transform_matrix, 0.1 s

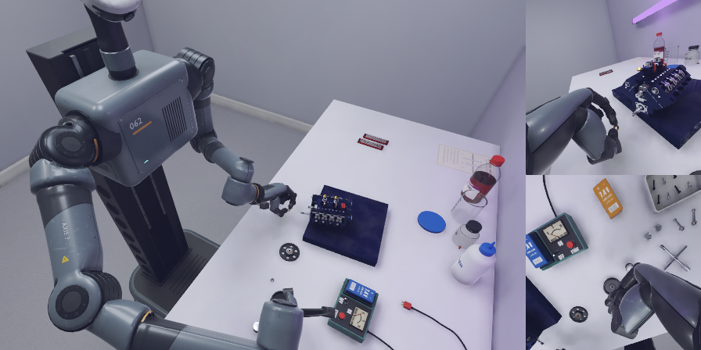R 562 -119 103, -39 82 -42, 17 -38 -91, 0, tips 24 43 81, 23 47 124, 6 44 75, -13 40 67. L 430 166 39, 46 13 -88, -10 -98 -19, 0, tips 17 -33 108, 25 -54 110, 6 -45 65, -13 -42 58. Camera 672 -424 832, -35 61 -71, 87 50 0
right matrix: 0.905 0.167 -0.391 0.562 0.425 -0.382 0.820 -0.119 -0.013 -0.909 -0.417 0.103; gripper: 0.000; thumb: 0.024 0.043 0.081; index: 0.023 0.047 0.124; middle: 0.006 0.044 0.075; ring: -0.013 0.040 0.067
left matrix: 0.884 -0.105 0.457 0.430 -0.181 -0.975 0.127 0.166 0.432 -0.194 -0.881 0.039; gripper: 0.000; thumb: 0.017 -0.033 0.108; index: 0.025 -0.054 0.110; middle: 0.006 -0.045 0.065; ring: -0.013 -0.042 0.058

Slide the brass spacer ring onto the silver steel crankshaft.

right matrix: 0.905 0.167 -0.391 0.562 0.425 -0.383 0.820 -0.119 -0.013 -0.909 -0.417 0.103; thumb: 0.025 0.045 0.081
left matrix: 0.812 -0.031 0.583 0.430 -0.139 -0.980 0.141 0.165 0.567 -0.195 -0.800 0.041; thumb: 0.018 -0.038 0.106; index: 0.025 -0.049 0.107; ring: -0.013 -0.041 0.058
